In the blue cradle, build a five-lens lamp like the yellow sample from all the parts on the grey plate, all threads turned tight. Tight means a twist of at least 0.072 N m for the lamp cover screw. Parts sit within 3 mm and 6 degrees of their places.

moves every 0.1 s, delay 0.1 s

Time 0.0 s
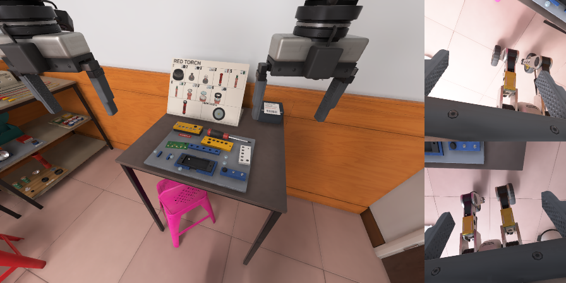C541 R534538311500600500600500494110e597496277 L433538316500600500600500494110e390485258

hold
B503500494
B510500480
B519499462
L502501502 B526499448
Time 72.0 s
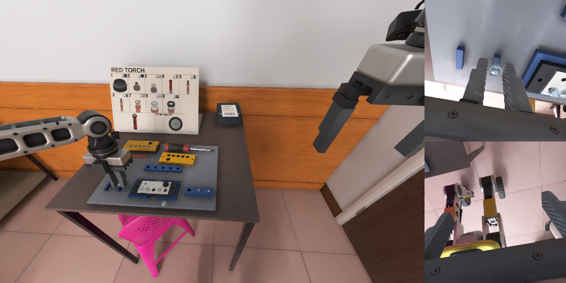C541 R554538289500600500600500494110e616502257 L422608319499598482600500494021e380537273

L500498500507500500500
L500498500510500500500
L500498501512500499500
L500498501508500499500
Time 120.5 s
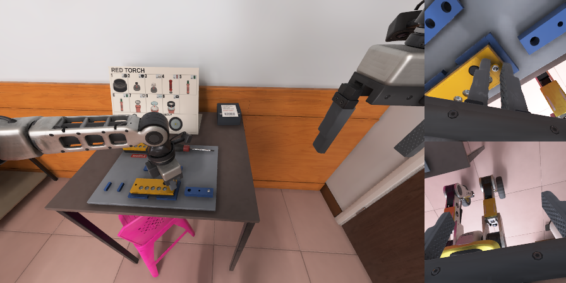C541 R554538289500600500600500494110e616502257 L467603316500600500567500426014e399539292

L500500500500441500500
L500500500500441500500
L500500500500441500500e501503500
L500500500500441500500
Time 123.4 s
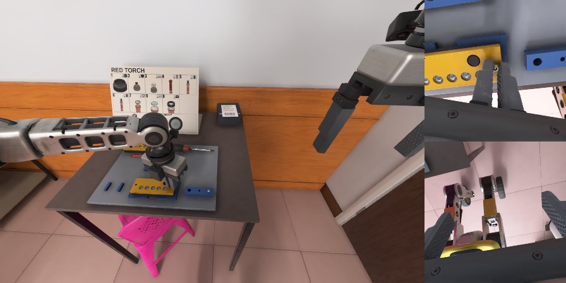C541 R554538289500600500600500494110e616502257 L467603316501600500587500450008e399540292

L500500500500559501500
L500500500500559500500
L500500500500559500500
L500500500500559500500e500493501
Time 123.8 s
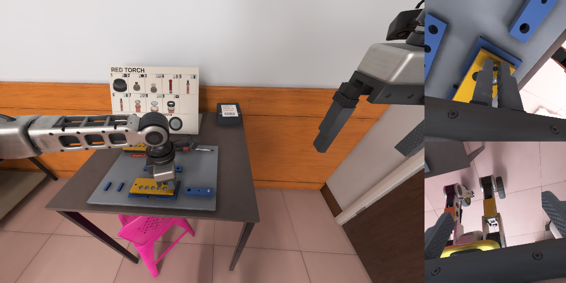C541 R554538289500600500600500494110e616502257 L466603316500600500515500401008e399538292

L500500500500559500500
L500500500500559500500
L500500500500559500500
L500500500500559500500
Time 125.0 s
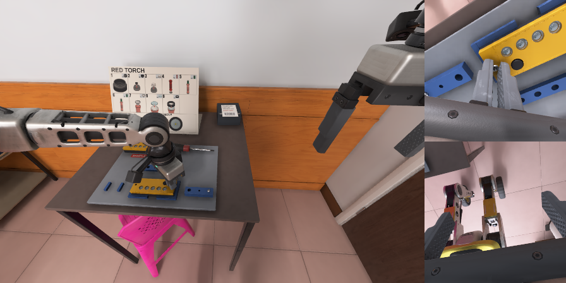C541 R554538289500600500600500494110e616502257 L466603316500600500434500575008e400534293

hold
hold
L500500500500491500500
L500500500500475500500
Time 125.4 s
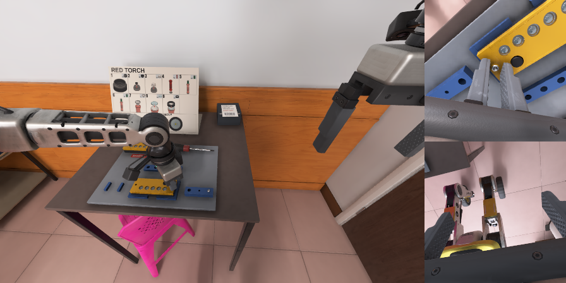C541 R554538289500600500600500494110e616502257 L466603316500600500439500579015e400534293

L500500500500460500500e500500500
L500500500500449500500
L500500500500444500500
L500501500500442500500e498502499
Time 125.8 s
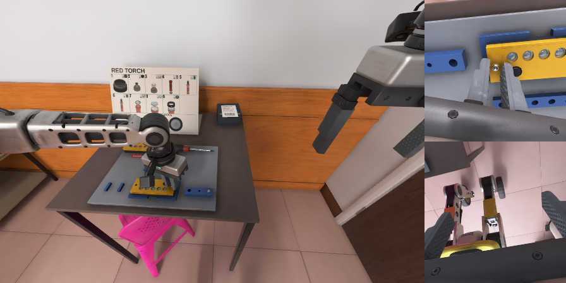C541 R554538289500600500600500494110e616502257 L467604316500600500404500527015e400534293

L500500501500441500500
L500499500500441500500
L500500500500441500500
L500501500500441500500e500501500
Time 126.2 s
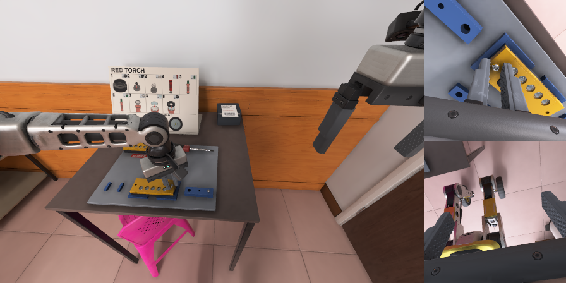C541 R554538289500600500600500494110e616502257 L466603316500600500419500441015e399536293

L500500500500441500500
L500499500500441500500
L500500500500441500500
L500501500500441500500
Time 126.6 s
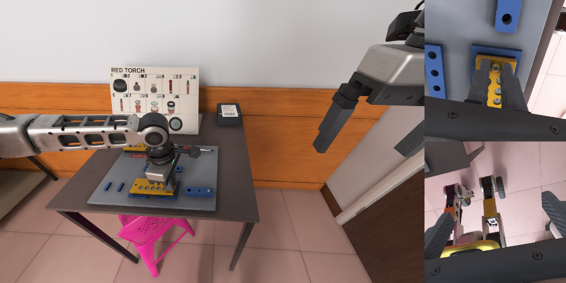C541 R554538289500600500600500494110e616502257 L466603316500600500496500400015e399537293

L500500500499441500500e500501500
L500500500500441500500
L500500500500441500500
L500500500500441500500
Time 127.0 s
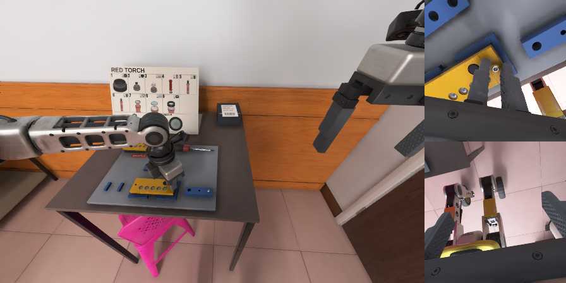C541 R554538289500600500600500494110e616502257 L467603316500600500575500434015e399538292

L500500500500441500500e499503499
L500500500500441500500
L500500500500441500500
L500500500500441500500
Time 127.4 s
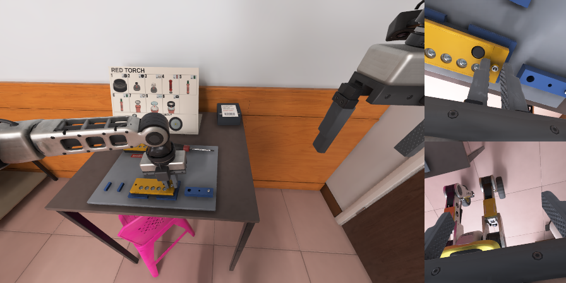C541 R554538289500600500600500494110e616502257 L466603316500600500598500518015e399541292

L500500500500442500500e499503499
L500500500500442500500
L500500500500445500500
L500500500500451500500e499503499
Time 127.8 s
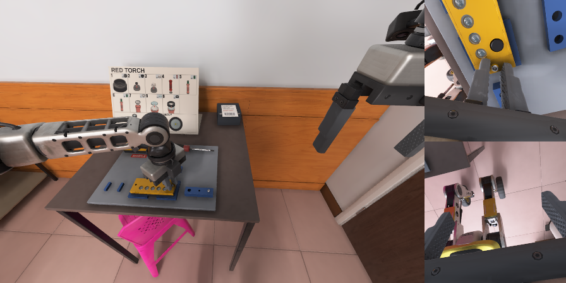C541 R554538289500600500600500494110e616502257 L466603316500600500548500588015e399543292

L500500500500466500500
L500500500500485500500
hold
hold
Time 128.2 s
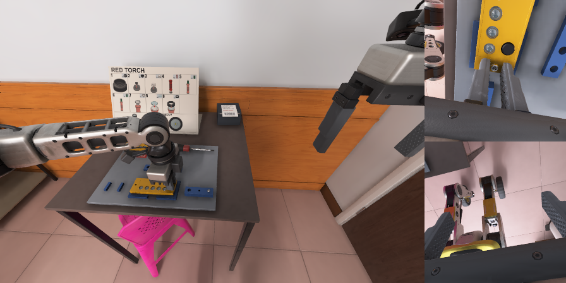C541 R554538289500600500600500494110e616502257 L466603316500600500509500600015e399544291

L500500499500500500485
hold
L500500500
hold
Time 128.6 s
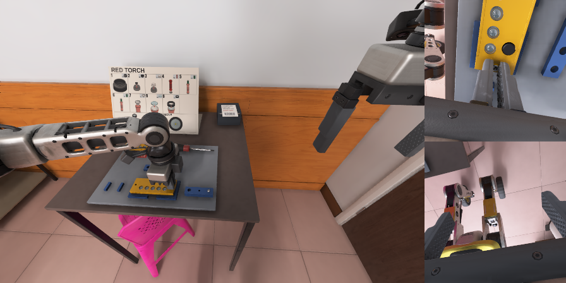C541 R554538289500600500600500494110e616502257 L466603316500600500509500600007e399544291

L500500500500503500500
L500500500500516500500
L500500500500532500500
L500500500500546500500
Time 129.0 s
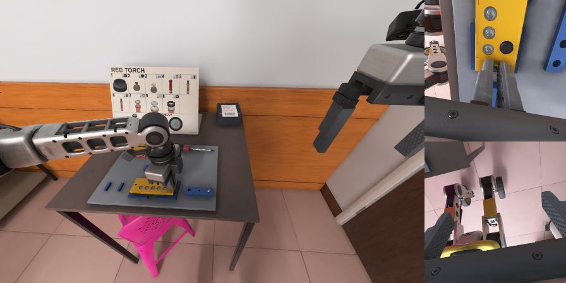C541 R554538289500600500600500494110e616502257 L466603316500600500526500597007e399544291

L500500500500554500500e499493501
L500501500500558500500
L500501501500559500500
L500500500500559500500
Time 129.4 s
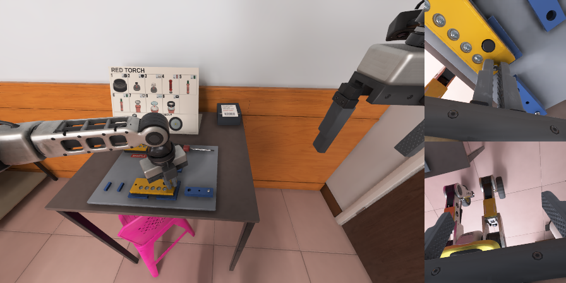C541 R554538289500600500600500494110e616502257 L466603316500600500589500546007e399542292

L500500500500559500500e500494501
L500500500500559500500
L500501500500559500500
L500500500500559500500
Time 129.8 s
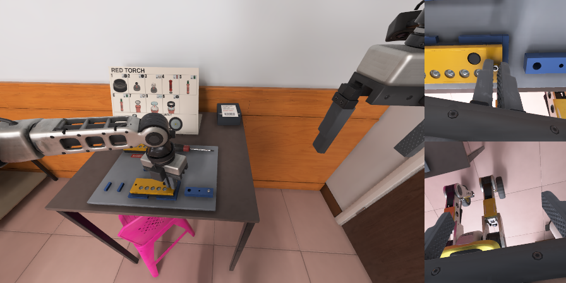C541 R554538289500600500600500494110e616502257 L466604316500600500591500459007e399540292

L500500500500559500500e502494502
L500500500500559500500
L500500500500559500500
L500500500500559500500
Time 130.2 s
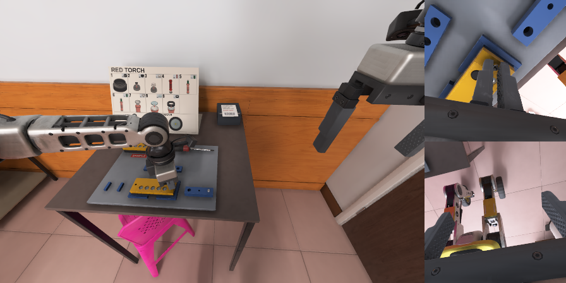C541 R554538289500600500600500494110e616502257 L466603316500600500536500407007e399538292

L500500500500559500500e500493501
L500500500500559500500
L500500500500558500500
L500501500500558500500
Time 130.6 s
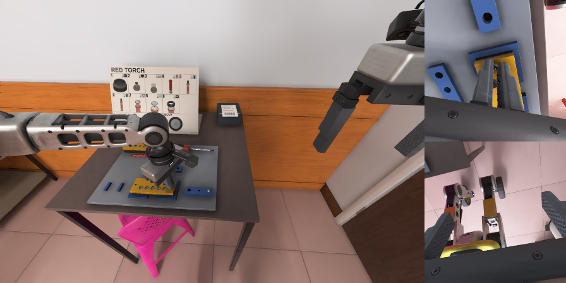C541 R554538289500600500600500494110e616502257 L466603316500600500440500420007e399536293

L500501500500559500500
L500501500500559500500e501496501
L500500500500559500500
L500500500500559500500
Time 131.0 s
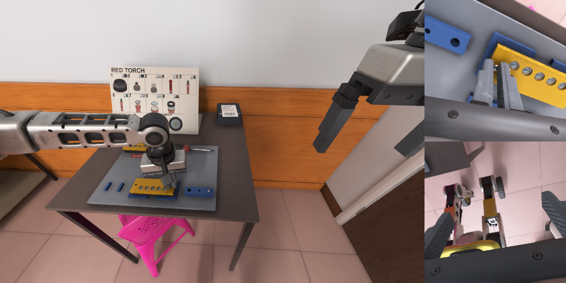C541 R554538289500600500600500494110e616502257 L466604316500600500400500497007e399535293

L500501500500558500500e501496501
L500500500500552500500
L500500500500543500510
L500500500500525500507
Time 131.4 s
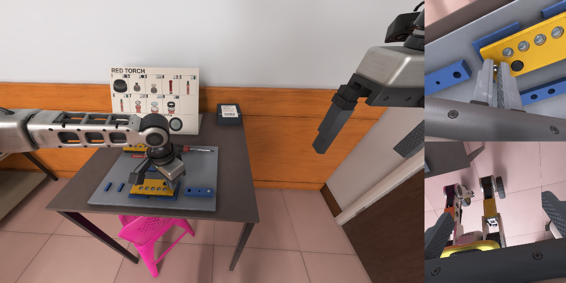C541 R554539289500600500600500494110e616503257 L466604316500600500429500571008e400534293

hold
hold
L500500500500497500500
L500500500500484500500
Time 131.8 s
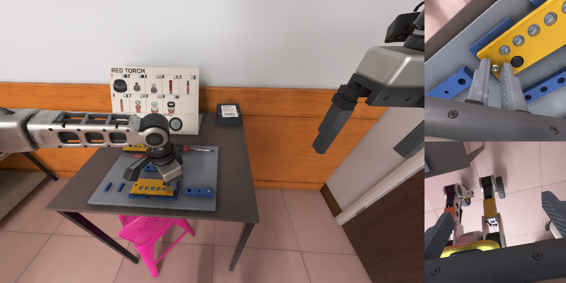C541 R554539289500600500600500494110e616503257 L466604316500600500440500580014e400534293

L500500500500468500500
L500500500500454500500e500501500
L500501500500445500500
L500500500500442500500
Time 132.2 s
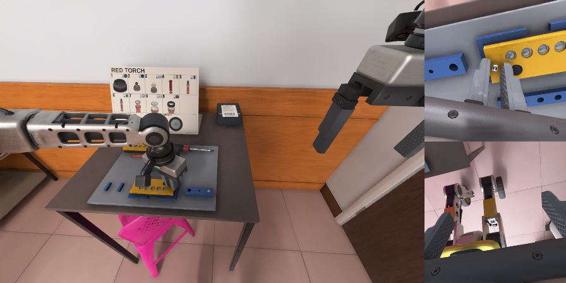C541 R554538289500600500600500494110e616502257 L466604316500600500407500537014e400534293

L500500500500441500500e500500500
L500500500500441500500
L501500500500441500500
L500500500500441500500
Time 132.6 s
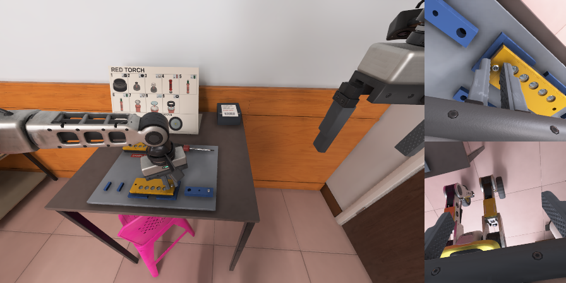C541 R554538289500600500600500494110e616502257 L466603316500600500408500460014e399535293

L500500501500441500500
L500500500500441500500e501502500
L500500500500441500500
L500500500500442500500
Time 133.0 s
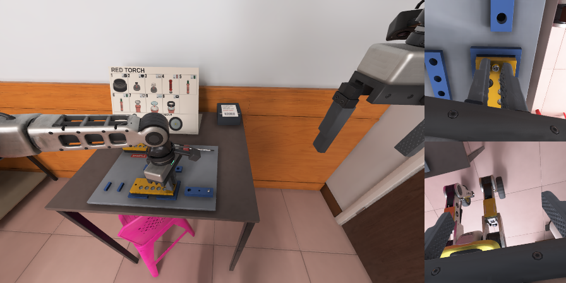C541 R554538289500600500600500494110e616502257 L467604316500600500485500401014e399537293

L500501500499442500500
L500500500500441500500e500501500
L500500500500441500500
L500500500500441500500
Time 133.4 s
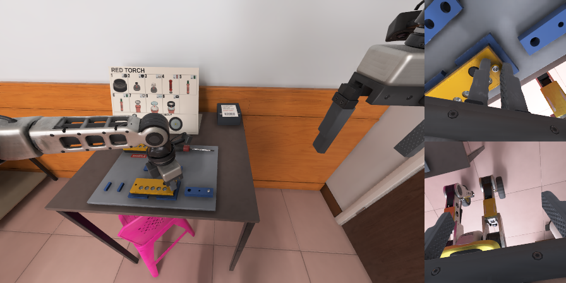C541 R554538289500600500600500494110e616502257 L467604316500600500567500426014e399539292

L499500500500441500500
L500500500500441500500
L500500500500441500500e501503500
L500500500500441500500
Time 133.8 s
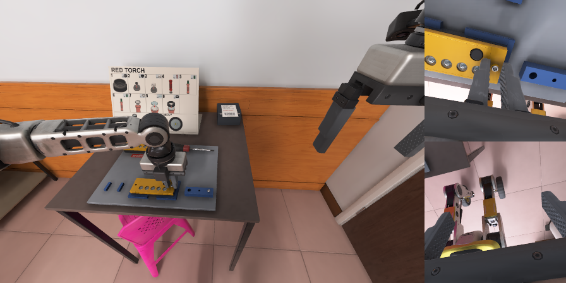C541 R554538289500600500600500494110e616502257 L467604316500600500600500507014e399541292

L500500500500441500500
L500500500500441500500e499503499
L500500500500442500500
L500500500500448500500
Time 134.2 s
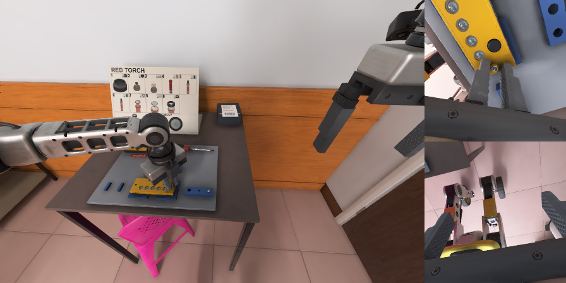C541 R554538289500600500600500494110e616502257 L466604316500600500557500582014e399542292

L500500500500458499500
L500500500500476500500
L500500499500492500500
hold
